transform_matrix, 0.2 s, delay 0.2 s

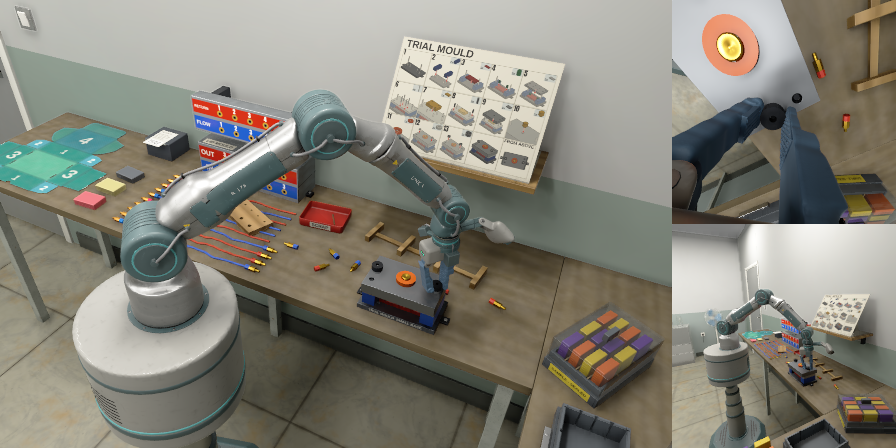R 580 -373 118, 8 -3 -100, 86 -50 8, 27. Camera -377 -811 1059, 62 51 -60, 65 -76 2
matrix: 0.500 0.862 0.077 0.580 0.866 -0.499 -0.035 -0.373 0.008 0.084 -0.996 0.118; gripper: 0.027

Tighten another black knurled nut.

matrix: 0.994 0.107 0.010 0.570 0.107 -0.990 -0.093 -0.380 0.000 0.093 -0.996 0.117; gripper: 0.018
